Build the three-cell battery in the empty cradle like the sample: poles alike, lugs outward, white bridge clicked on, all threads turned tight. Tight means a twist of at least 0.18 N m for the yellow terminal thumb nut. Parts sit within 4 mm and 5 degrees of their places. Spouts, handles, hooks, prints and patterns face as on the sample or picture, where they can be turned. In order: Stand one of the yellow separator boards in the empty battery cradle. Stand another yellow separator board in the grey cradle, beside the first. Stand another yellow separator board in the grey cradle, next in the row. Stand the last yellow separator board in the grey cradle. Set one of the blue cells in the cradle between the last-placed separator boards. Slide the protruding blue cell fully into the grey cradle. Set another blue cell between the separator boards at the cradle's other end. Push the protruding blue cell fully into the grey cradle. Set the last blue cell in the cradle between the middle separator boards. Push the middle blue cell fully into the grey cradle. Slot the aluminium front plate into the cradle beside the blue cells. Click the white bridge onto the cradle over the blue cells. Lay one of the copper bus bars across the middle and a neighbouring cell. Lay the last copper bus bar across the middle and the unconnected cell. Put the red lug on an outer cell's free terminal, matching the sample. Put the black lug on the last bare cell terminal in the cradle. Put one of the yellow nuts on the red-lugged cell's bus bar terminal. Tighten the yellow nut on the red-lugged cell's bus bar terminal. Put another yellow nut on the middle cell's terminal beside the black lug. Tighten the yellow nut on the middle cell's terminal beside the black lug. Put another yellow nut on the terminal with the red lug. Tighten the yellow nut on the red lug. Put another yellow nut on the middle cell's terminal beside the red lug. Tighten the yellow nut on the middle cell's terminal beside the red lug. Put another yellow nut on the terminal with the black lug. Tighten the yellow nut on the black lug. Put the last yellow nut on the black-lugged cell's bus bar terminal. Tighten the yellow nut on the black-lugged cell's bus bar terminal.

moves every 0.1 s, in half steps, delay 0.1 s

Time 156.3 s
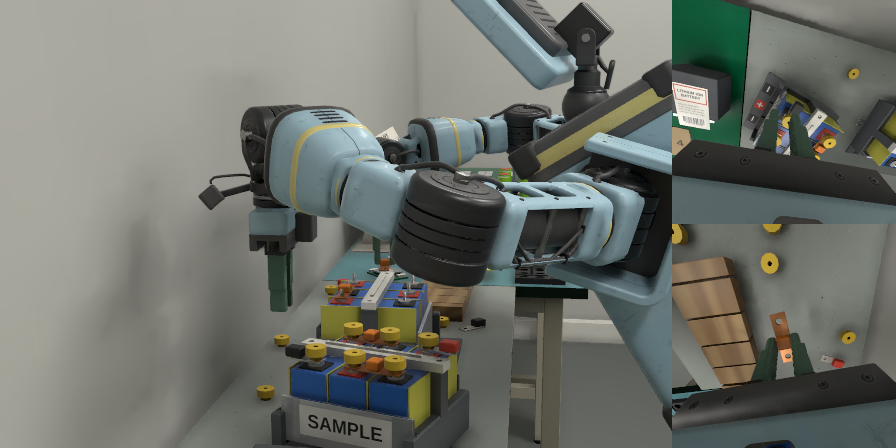C511 R522615709500600501401500512020e597552729 L481590536500600500520500598016e526553475

R507458399500502500500
R507458399e468470479
R507456401500504500500e468468477
R507456401e465466473
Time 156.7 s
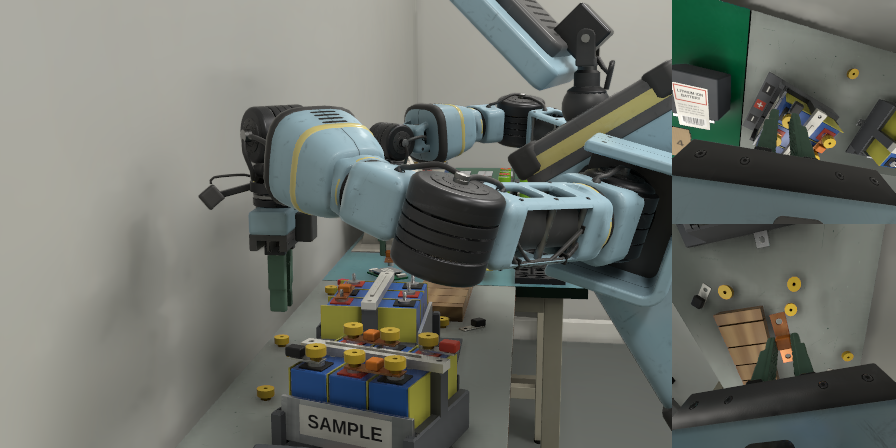C511 R524606687500600501401499514020e592547726 L481590536500600500520500598016e526553475

R507456401
R509458401500502498500
R509464399498504498500
R507476397
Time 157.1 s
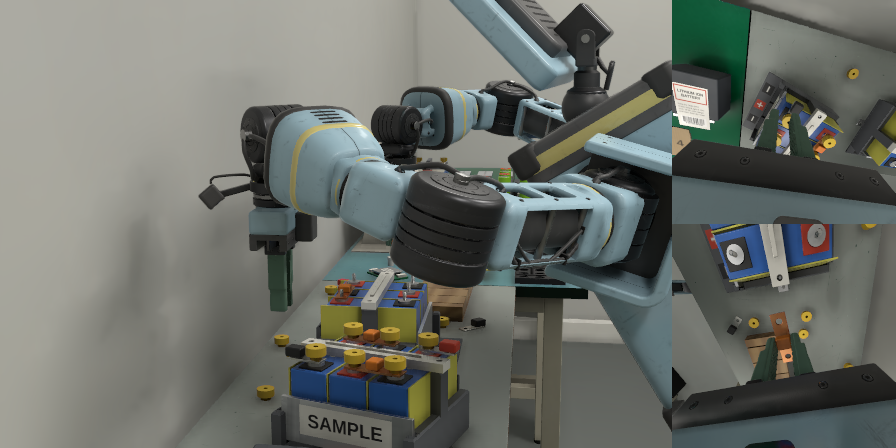C511 R526597666500600501401500516020e584540719 L481590536500600500520500598016e526553475

R507494395500502500500
R507510395500504500500e447484445
R507524405
R507530421
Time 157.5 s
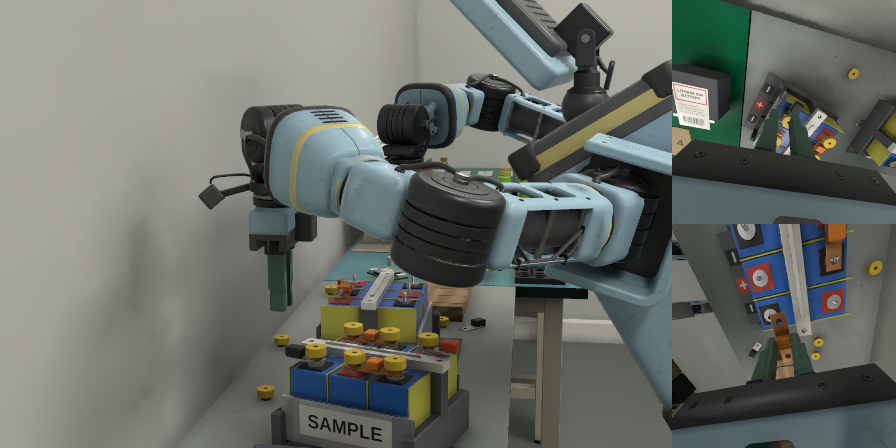C511 R527597643500600501402500518020e573536708 L481590536500600500520500598016e526553475

R505526445
R501516468500502500500
R501508486
R499504494
